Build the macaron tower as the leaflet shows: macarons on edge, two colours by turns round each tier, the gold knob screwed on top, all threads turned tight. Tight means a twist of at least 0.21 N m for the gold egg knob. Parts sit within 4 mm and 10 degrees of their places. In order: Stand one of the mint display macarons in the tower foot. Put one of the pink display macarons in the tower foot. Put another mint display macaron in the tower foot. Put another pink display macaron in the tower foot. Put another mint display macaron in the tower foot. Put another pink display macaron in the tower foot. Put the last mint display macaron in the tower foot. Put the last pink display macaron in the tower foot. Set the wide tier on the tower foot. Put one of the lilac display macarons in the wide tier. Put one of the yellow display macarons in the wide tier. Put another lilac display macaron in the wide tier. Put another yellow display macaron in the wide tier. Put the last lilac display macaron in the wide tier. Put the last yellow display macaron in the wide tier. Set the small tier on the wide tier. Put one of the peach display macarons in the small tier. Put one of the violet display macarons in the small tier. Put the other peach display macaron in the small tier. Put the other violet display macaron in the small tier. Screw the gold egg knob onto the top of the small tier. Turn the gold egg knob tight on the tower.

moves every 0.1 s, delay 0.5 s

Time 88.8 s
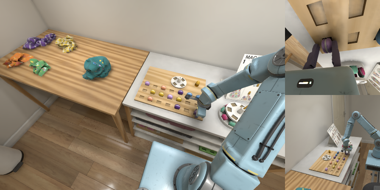C555 R586674338500600500535500593032e596549304

hold
hold
R500492500
R501482500500501500500
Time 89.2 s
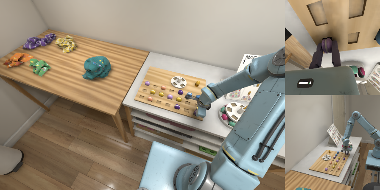C555 R586674338500600500535500594024e596549304

R506472499501509501500
R513467499501519503500e512483467
R521470498502528504500e515486466
R527477498503533505500
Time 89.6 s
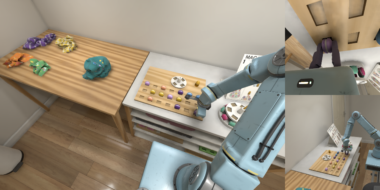C555 R586673338500600500536500593024e596548303

R529481499505535504500
R530483499505535503500
R531483498505535503500
R532484498505535502500
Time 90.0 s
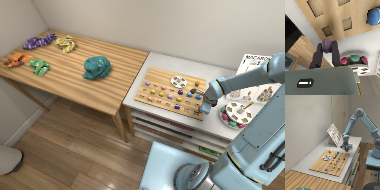C555 R592660337497600502559500581024e600541291

R532484498506535501500e497491484
R533483498506536500500e492490488
R534487496506534500500e486490496
R535491496505531499500e485493504
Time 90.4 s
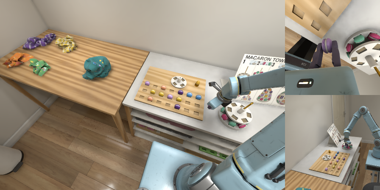C555 R605652336495599512592500539024e601536280

R535499495504523499500e493499507
R531506494502513499500e502505508
R520510495501506499500e505506507
R508509498
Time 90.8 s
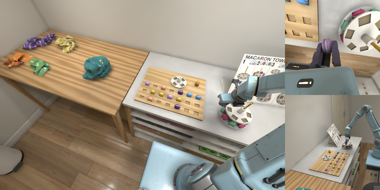C555 R619645335502598521599500487024e598532276

hold
R500502500
hold
hold
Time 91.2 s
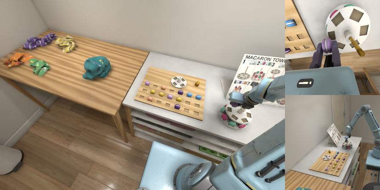C555 R632646333509597524593500463024e597533279

hold
R499508501
R498516501500501500500
R499520501e505510514
R499520500
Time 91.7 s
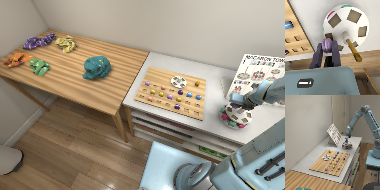C555 R633648332509597524593500463024e598534279

R499515500
R500509500500500500510
R500504500500500500508
hold
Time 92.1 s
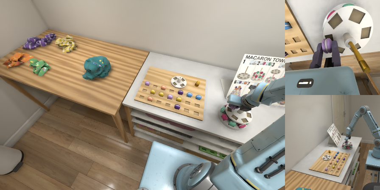C555 R632654333509597524593500463024e600537283

hold
hold
hold
R500490500
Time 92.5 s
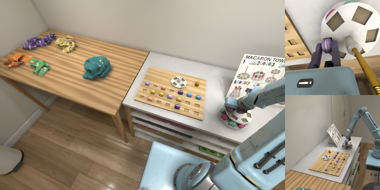C555 R632658333510597524593500463032e602540286

R498479501500499501504
R489466504499495501500
R477459508498488500500
R462466514496477500500
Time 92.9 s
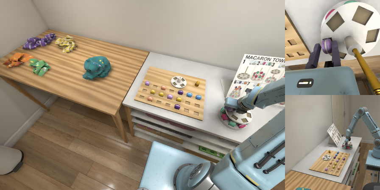C555 R632658333510597524593500463032e602540286

R452482519495468501500
R449499524494463501500e493502510
R448510523493461499500e497508520
R448517524493461498500
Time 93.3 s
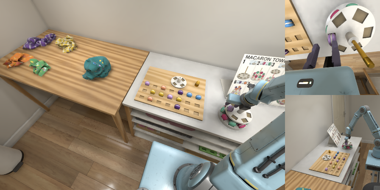C555 R627645335507597523596500471036e593532280

R448518524494461498500
R449518524495461497500
R449518524495461496500
R449519524496464496500e483518534
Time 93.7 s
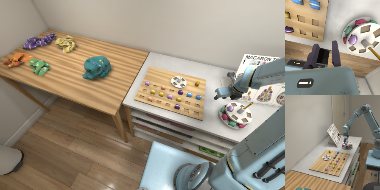C555 R605642344496599515597500524036e588532284

R452520523497468496500e482520533
R459522520498477497500e481520530
R469524515499488498500e484519526
R483520508
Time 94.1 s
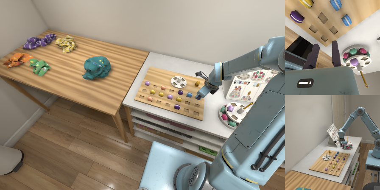C555 R582650355496600504566500575036e583538299

R495514503500499500500
R499507500
R500503500
hold
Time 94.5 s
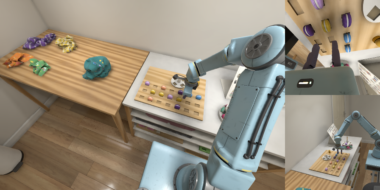C555 R565660364500600499537501593036e576547312

hold
hold
R499506499
R498513499
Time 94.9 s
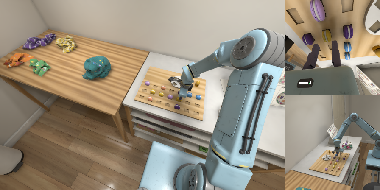C555 R563664364500600499536501593036e575549315

R498520498500501500500
R499521498
R499516498
R499510498
R499505499
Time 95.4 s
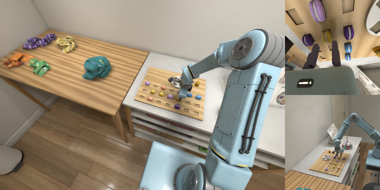C555 R563667364500600499536501593036e574551316

hold
hold
R500500500500500500484
hold
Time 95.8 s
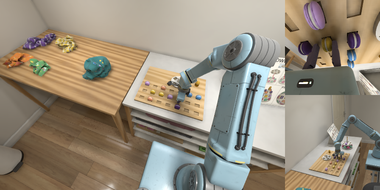C555 R562674363500600499537500593036e573555320

hold
hold
R500500499
hold
R500500500500500500494
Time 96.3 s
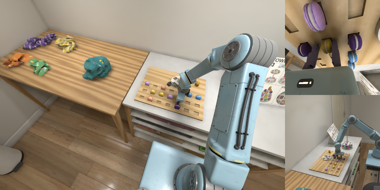C555 R562674363500600499537500593033e573555320

hold
hold
hold
hold
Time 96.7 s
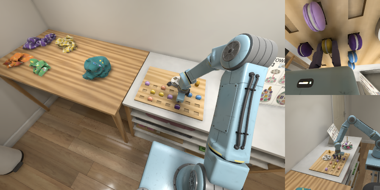C555 R562674363500600499537501593024e573555320

hold
R500490500
R502480499
R511472494501502501500
R523470487501504502500
R537473479501507504500e531479467
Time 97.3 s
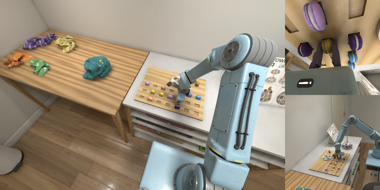C555 R562674363500600499537500593024e573555320

R547477473502511505500e538481462
R552481471503513506500e539484460
R553483470503514506500e537487458
R553485470503514505500e534490458
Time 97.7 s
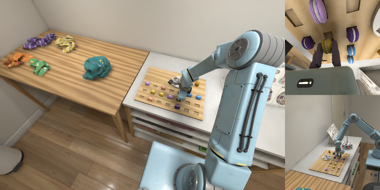C555 R566665361499600501538500592024e577547312

R553485471504514505500
R553485470504513505500
R554485471504513505500
R553486472504512504500
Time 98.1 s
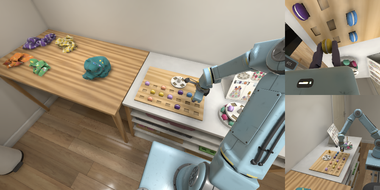C555 R586655349492600505553500585024e593540294

R550489473504510503500e521501462
R543496476502507502500e520505470
R534503481501504501500
R519509490
